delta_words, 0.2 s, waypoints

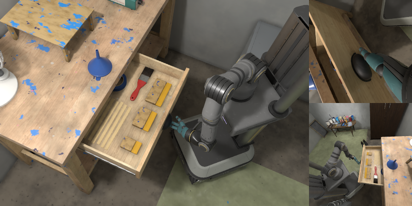R 130 1216 574, -89 -17 41, 0 93 37, 0, tips 54 81 67, 20 68 87, 4 71 94. Camera 1283, 5 88 48, 100 -5 0

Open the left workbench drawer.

R right 40 up 1 near 18 cw 1 tipright 2t500500500i500492496m500500500
